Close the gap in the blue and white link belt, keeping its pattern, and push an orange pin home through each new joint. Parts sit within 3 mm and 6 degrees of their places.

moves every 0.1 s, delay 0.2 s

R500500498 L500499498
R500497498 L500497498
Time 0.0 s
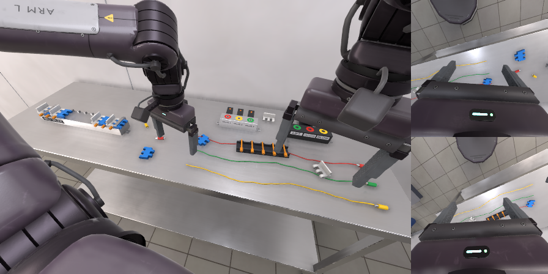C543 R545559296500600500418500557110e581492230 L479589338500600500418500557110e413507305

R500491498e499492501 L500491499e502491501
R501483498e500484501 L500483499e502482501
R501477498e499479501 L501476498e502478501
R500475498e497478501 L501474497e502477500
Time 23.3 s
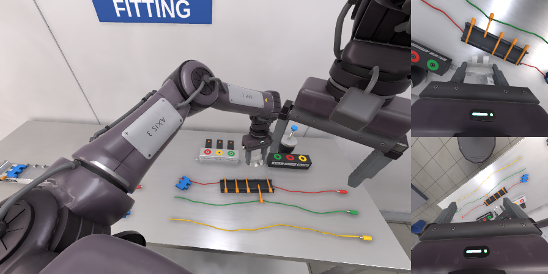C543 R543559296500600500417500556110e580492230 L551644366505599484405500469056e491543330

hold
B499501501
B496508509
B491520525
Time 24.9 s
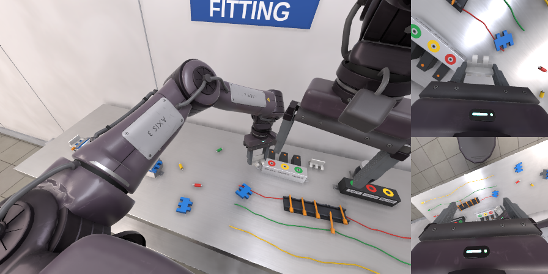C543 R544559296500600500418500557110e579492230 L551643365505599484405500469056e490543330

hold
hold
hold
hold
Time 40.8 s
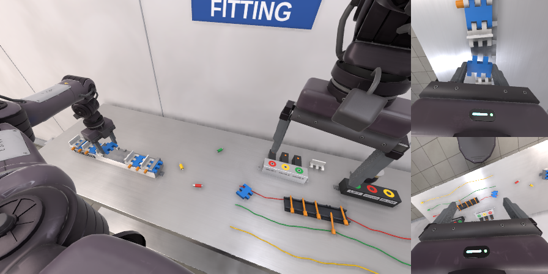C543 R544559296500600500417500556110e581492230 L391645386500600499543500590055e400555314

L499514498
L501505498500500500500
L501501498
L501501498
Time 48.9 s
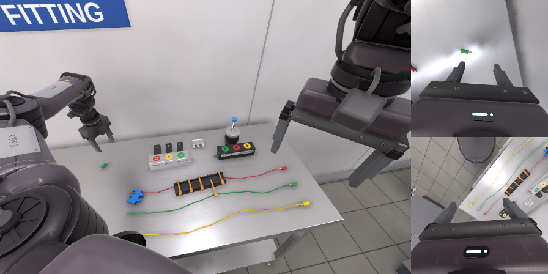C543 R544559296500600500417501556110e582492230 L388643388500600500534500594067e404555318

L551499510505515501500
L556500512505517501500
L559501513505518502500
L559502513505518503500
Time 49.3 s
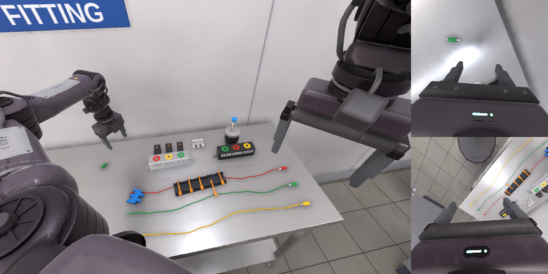C543 R544559296500600500417500556110e581492230 L404641392499600505549496587075e402554317

L559502512505518503500
L559503512505517503500
L559504512505517503500e526499519
L558504512505517503500e530499521
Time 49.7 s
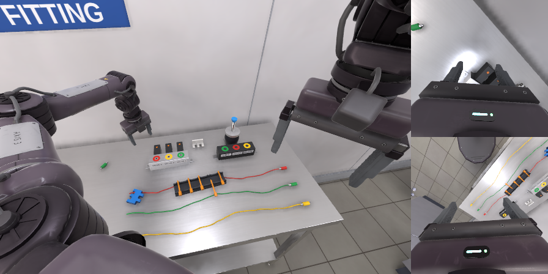C543 R544559296500600500417500556110e581492230 L430643398497599513571493570075e408554322

L558504513505517504500e535499521
L558505513505517505500e539502519
L559506513505517505500
L557509512505517505500
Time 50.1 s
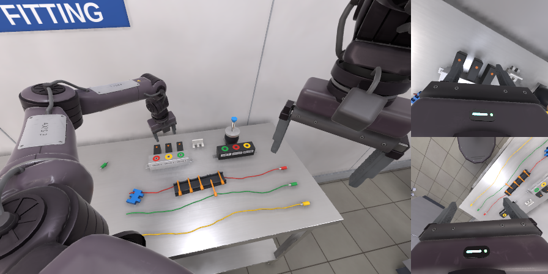C543 R544559296500600500417500556110e581492230 L456645404496598521587493549075e420554331

L552510510505516504500
L545512508504513504500
L529512505503508503500
L514512501502504501500
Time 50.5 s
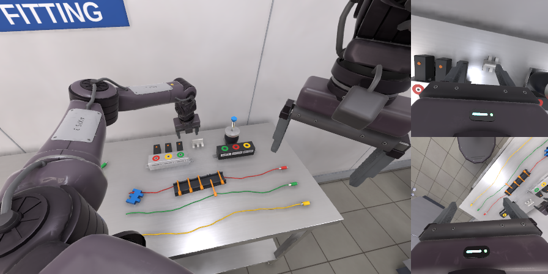C544 R543558296500600500417500556110e580492230 L480649410495596529597497524075e438556337

L504507500
L499502499
L499499498500500500500
hold
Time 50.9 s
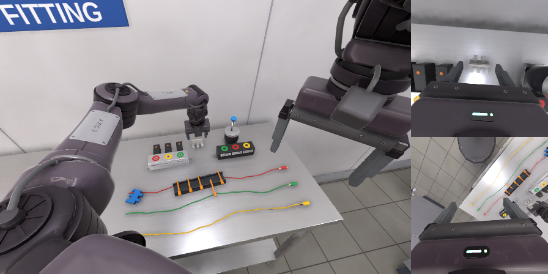C544 R543558296500600500417500556110e580492230 L489654412495595532599500516075e446559339

R502500498
hold
L501500498
L501509498
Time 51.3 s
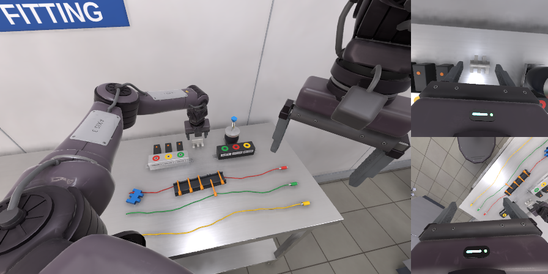C543 R543558296500600500417500556110e580492230 L489654412495595532599500516075e446559339

L501519498
L501523498
L501521498
L500512498
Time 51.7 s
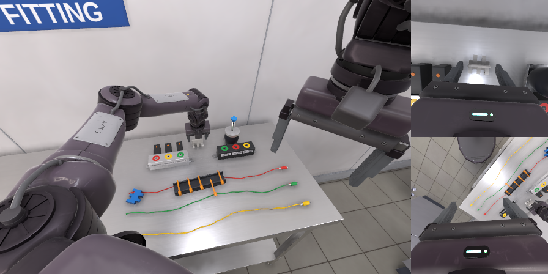C543 R543558296500600500417500556110e580492230 L489659412495595532599500516075e448561339

L499503498
L500498498501500500500
L500498498501500500471
L500498498
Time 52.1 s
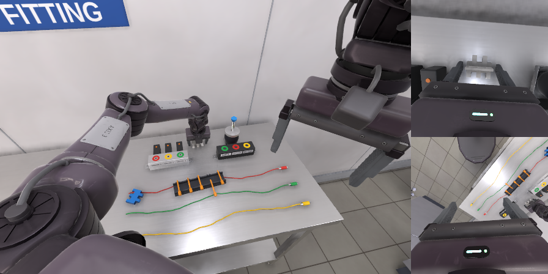C544 R543559296500600500417500556110e580492230 L489665412495595532599500516075e450565338

hold
hold
hold
hold
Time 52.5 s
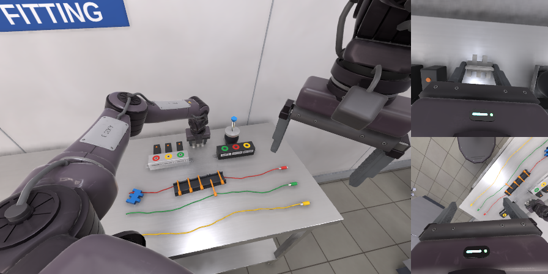C543 R543558296500600500417500556110e580492230 L489665412495594532599500516056e450565339

L500498498
L500492498
L500485498
L500475498
L500466498
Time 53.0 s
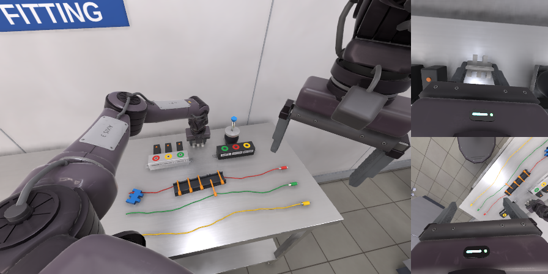C544 R543559296500600500417500556110e580492230 L489664412495594533599500516056e449564338

L500461498
L500463498e500483502
L500472498
L500482498
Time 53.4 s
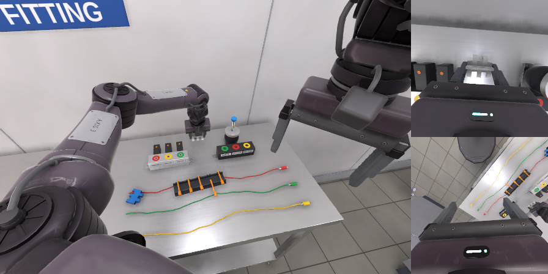C544 R543558296500600500417500556110e580492230 L490651412495594533599499516056e445558339

L500491498
hold
hold
hold
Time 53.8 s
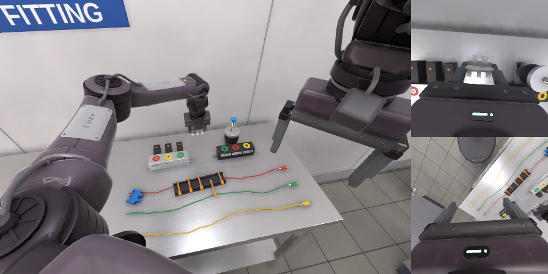C543 R543559296500600500417500556110e580492230 L489643412495594532599500516056e443554339

B499501501
B495507509
B486518525
L496499499500500500500 B476529541
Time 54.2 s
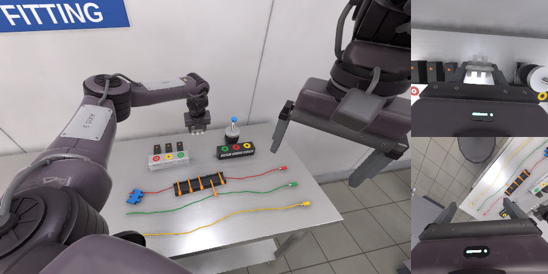C543 R543559296500600500417500556110e580492230 L489643412495594532599500516056e444554339

B469537553
B465541558
B466540557
B472534548
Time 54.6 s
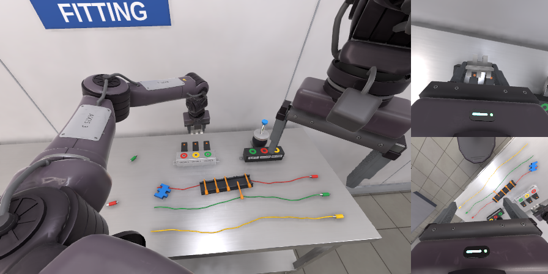C544 R542559296500600500417500556110e581492227 L487643412494594532599500516056e447553339

B480524535
B490512518
hold
hold
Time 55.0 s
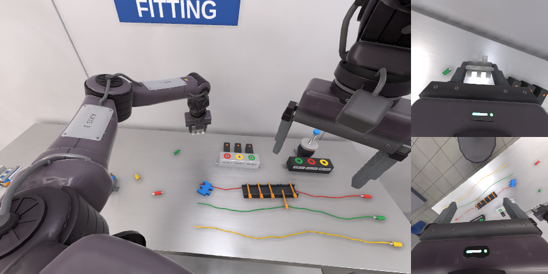C544 R545559296501600500417501556110e586492228 L492643412496595532599499516056e450554339

hold
hold
hold
hold
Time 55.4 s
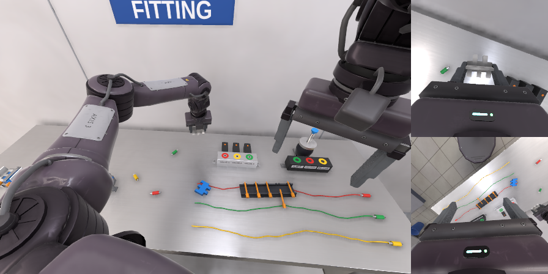C543 R543559296500600500418500557110e578492230 L489643412494594532599501516056e443554339

hold
hold
hold
L501498498
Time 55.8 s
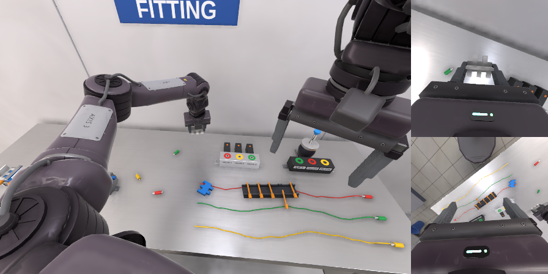C543 R544559296501600500417501556110e581492230 L490643412495594532599500516056e445554339

L495495497500499500500
L488491494500497499500
L473492487499493499500
L459494481498490499500
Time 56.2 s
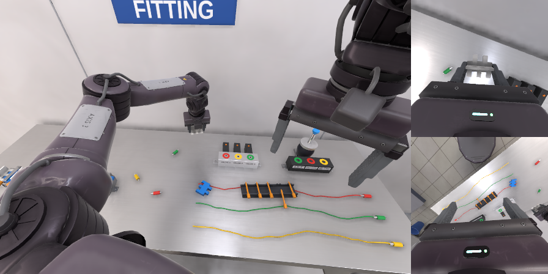C544 R543559296500600500417500556110e580492230 L488642412494594532598500517056e443553338

L450496477498487499500
L445497474498485499500
L443498473498484499500
L443498474498484499500
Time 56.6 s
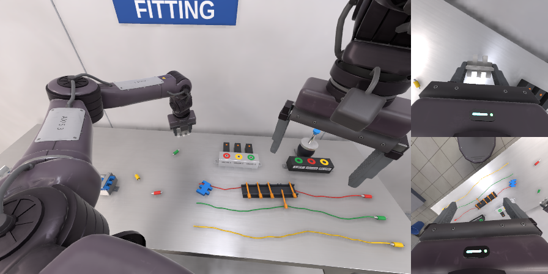C543 R543559296500600500417500556110e580492230 L470640404491595529594499534056e428552334

L443499474498484500500
L443499474498485500500
L443499474498485500500
L442499473499484500500
